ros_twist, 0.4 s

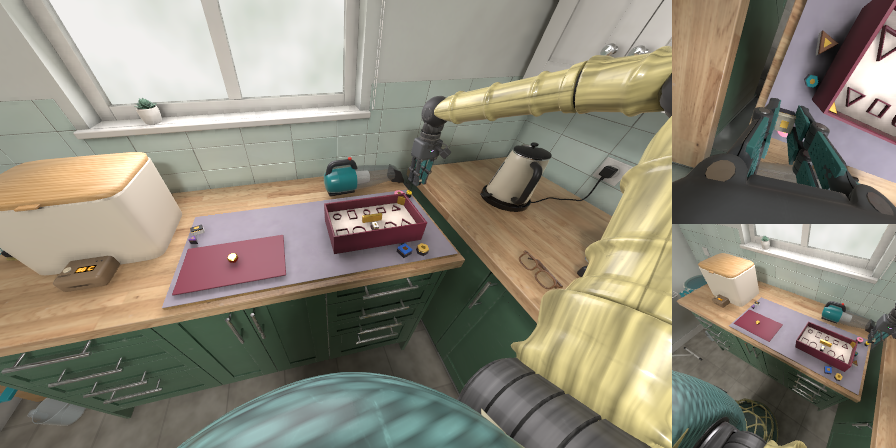R 723 -577 138, 1 0 -100, 1 100 0, 21. Base. Head -20 42. Camera 129 -30 582, 69 -26 -67, -35 -94 0

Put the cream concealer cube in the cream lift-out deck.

twist: {linear: {x: -0.045, y: 0.181, z: 0.029}, angular: {x: -0.01, y: 0.00, z: -0.14}}
gripper: {position: 0.012}
cmd_vel: {linear: {x: 0.000, y: 0.000}, angular: {z: 0.000}}
head: {pan: 0.00, tilt: 0.00}
